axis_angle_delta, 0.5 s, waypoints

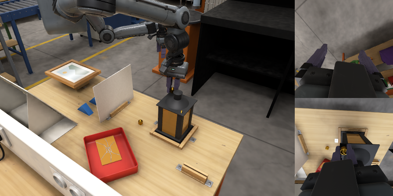R 389 -476 171, 0 0 -100, 81 -59 -1, 19. L 556 213 2, 0 0 -100, 0 -100 0, 94. Base. Camera 107 -1183 684, 20 78 -59, 97 -25 -1

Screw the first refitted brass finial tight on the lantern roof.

right position: 0.1 0.0 0.3; rotation: -0.01 -0.01 -1.00 63.6; gripper: 1.3
left position: 0.1 0.0 0.0
base: 0.0 0.0 0.0
